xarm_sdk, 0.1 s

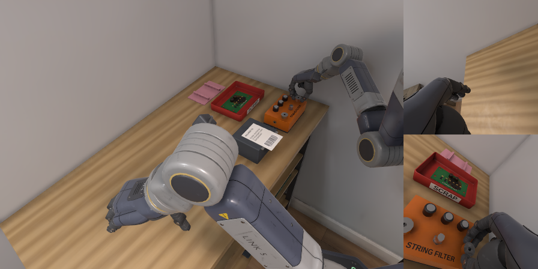R 281 -518 74, -1 0 -100, 82 -58 -1, 17, tips 15 33 123, 24 64 125, 6 65 125, -10 40 63, -21 39 57. L 553 154 276, 0 0 -100, -100 0 0, 96, tips 15 12 123, 21 -106 124, 4 -106 125, -13 -107 122, -28 -104 102. Base. Camera 377 324 697, 25 -66 -71, -96 -27 -9
right.set_servo_cartesian([281.2, -517.9, 73.8, -179.5, 0.2, 54.8])
right.set_gripper_position(147)
right.move_thumb(15.4, 32.9, 123.2)
right.move_index(23.7, 63.7, 125.2)
right.move_middle(5.6, 65.4, 124.8)
right.move_ring(-9.6, 40.0, 63.0)
right.move_little(-20.8, 39.3, 57.1)
left.set_servo_cartesian([553.4, 153.9, 276.4, 179.9, 0.1, -90.0])
left.set_gripper_position(850)
left.move_thumb(15.0, 12.0, 123.1)
left.move_index(21.1, -105.7, 124.2)
left.move_middle(4.0, -106.2, 125.3)
left.move_ring(-12.6, -106.9, 121.5)
left.move_little(-28.2, -104.4, 102.2)
base.move(0.0, 0.0, 0.0)

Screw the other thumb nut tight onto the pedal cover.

right.set_servo_cartesian([281.1, -517.6, 74.2, -180.1, 0.1, 33.3])
right.set_gripper_position(19)
right.move_thumb(16.4, 43.2, 119.4)
right.move_index(22.5, 56.5, 123.2)
right.move_middle(5.8, 58.1, 122.0)
right.move_ring(-9.6, 40.0, 60.0)
right.move_little(-20.8, 39.3, 54.9)
left.set_servo_cartesian([553.1, 154.2, 276.6, 179.9, 0.0, -90.0])
base.move(-0.1, -0.1, 0.0)
